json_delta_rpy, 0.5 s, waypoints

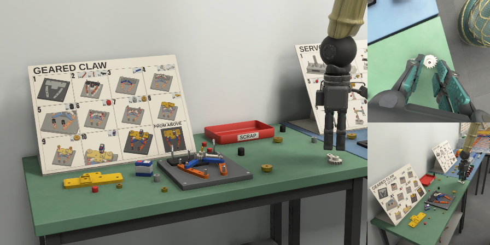R 554 -325 818, 0 0 -100, -38 93 0, 28. Base. Camera 55 869 1188, 62 -74 -24, -77 -63 -4

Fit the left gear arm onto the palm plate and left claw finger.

{"arm": {"position": {"x": -3.3, "y": -2.3, "z": -6.8}, "rotation": {"roll": -0.4, "pitch": 0.0, "yaw": -1.8}}, "base": {"forward": -0.5, "left": 0.0, "turn_left": 0.0}}
